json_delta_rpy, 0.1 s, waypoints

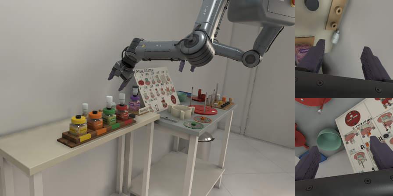R 545 -85 1051, 28 0 -96, 0 100 0, 94. L 418 496 1000, 64 11 -76, 64 48 60, 69. Base. Camera -637 964 1220, 82 -52 -24, -52 -85 7

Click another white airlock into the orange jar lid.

{"right": {"position": {"x": -0.1, "y": -0.9, "z": -0.1}, "rotation": {"roll": 0.2, "pitch": 0.3, "yaw": 0.0}}, "left": {"position": {"x": 79.5, "y": -36.3, "z": -44.5}, "rotation": {"roll": -19.9, "pitch": 13.4, "yaw": 31.9}}, "base": {"forward": -0.3, "left": 0.0, "turn_left": 0.0}}
